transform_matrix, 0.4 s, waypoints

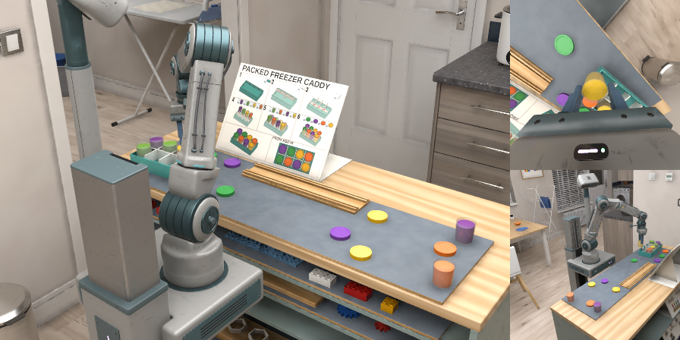R 383 306 150, 0 -2 -100, -75 66 -1, 47. Base. Camera -840 -948 910, 69 57 -44, 63 -78 -2
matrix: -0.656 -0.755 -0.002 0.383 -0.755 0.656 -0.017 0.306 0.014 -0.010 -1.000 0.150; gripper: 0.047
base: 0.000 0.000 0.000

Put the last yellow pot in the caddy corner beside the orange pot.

matrix: -0.654 -0.757 -0.009 0.385 -0.757 0.654 0.008 0.341 0.000 0.012 -1.000 0.144; gripper: 0.034
